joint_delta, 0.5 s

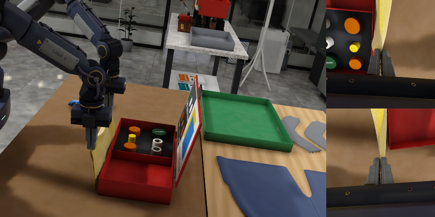R joints -9 43 3 87 -28 54 -62, 538 -137 989, 6 0 -100, 100 0 6, 2. L joints -2 43 14 87 -37 57 -56, 538 133 990, 6 1 -100, -100 0 -6, 3. Torso joints 587. Base. Camera 738 -1147 1573, 0 92 -39, 99 6 13

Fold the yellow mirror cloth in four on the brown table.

R319499261807280076804498 L337475262807188104895502 B500500500
